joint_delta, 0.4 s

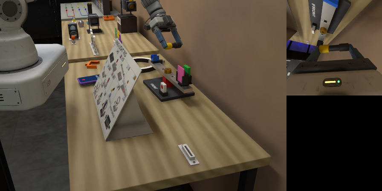R joints -51 58 77 -46 67 119, 556 385 894, 41 -54 -73, 68 72 -15, 92. Torso joints 543. Base. Camera 461 -764 1220, -3 90 -44, 100 2 -2

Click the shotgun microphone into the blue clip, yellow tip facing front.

R439585365549665649490 B500500500
